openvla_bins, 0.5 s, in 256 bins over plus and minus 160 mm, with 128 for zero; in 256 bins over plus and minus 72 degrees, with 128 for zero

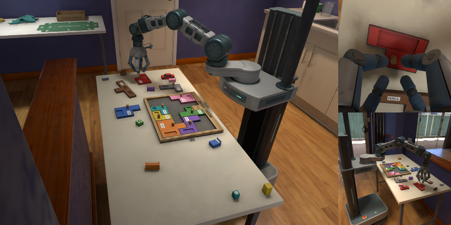R -194 -281 1577, -1 83 55, -12 55 -83, 37, tips 0 -28 157, 28 0 157, 0 28 157, -28 0 157. Base. Camera 729, 3 -83 -56

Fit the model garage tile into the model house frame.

126 134 132 128 128 128 59 128 128 128 128 128 128 128 128 128 128 128 128 128 128 128
